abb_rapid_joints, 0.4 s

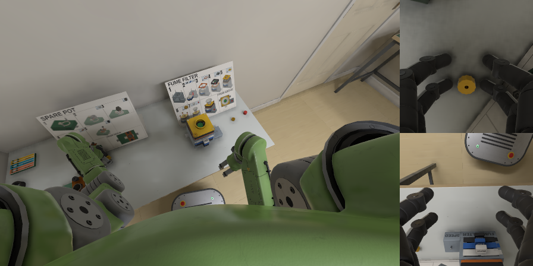R joints -3 -49 32 132 116 153 14, 232 -189 179, 0 0 -100, -26 97 0, 79, tips 18 -48 147, 18 47 146, -18 48 147, -18 -48 147. L joints 40 11 21 53 148 103 -36, 427 491 15, 0 0 -100, 81 59 0, 37, tips 19 27 146, 18 -26 146, -18 -26 146, -18 26 146. Torso joints 810. Base. Camera 93 -9 856, 44 -7 -89, -17 -99 0
T_ROB_R: MoveAbsJ [-2.8,-48.8,31.7,132.1,115.7,153.0,13.5], vmax, fine, tool0;
T_ROB_R: g_MoveTo 79.2;
T_ROB_R: Set_thumb [18.4,-47.8,146.9];
T_ROB_R: Set_index [18.4,47.4,146.4];
T_ROB_R: Set_middle [-18.4,48.4,147.0];
T_ROB_R: Set_ring [-18.4,-48.1,146.7];
T_ROB_L: MoveAbsJ [40.2,11.0,21.5,52.6,148.1,102.6,-36.3], vmax, fine, tool0;
T_ROB_L: g_MoveTo 36.6;
T_ROB_L: Set_thumb [18.8,26.6,146.4];
T_ROB_L: Set_index [18.4,-26.1,146.2];
T_ROB_L: Set_middle [-18.4,-25.7,146.2];
T_ROB_L: Set_ring [-18.4,26.3,146.2];
Set_torso [810.2];
Set_base [0.0,0.0,0.0];

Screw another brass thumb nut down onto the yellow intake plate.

T_ROB_R: MoveAbsJ [-2.8,-48.8,31.8,132.1,115.7,153.1,13.5], vmax, fine, tool0;
T_ROB_R: g_MoveTo 79.6;
T_ROB_R: Set_thumb [18.4,-47.7,146.9];
T_ROB_R: Set_index [18.4,47.8,146.3];
T_ROB_R: Set_middle [-18.4,48.3,147.1];
T_ROB_R: Set_ring [-18.4,-47.7,146.7];
T_ROB_L: MoveAbsJ [40.2,11.0,21.4,52.5,148.2,102.5,-36.2], vmax, fine, tool0;
T_ROB_L: g_MoveTo 15.3;
T_ROB_L: Set_thumb [18.8,14.7,144.5];
T_ROB_L: Set_index [18.4,-11.5,143.4];
T_ROB_L: Set_middle [-18.4,-10.8,143.3];
T_ROB_L: Set_ring [-18.4,11.3,143.3];
Set_base [0.2,0.0,0.0];
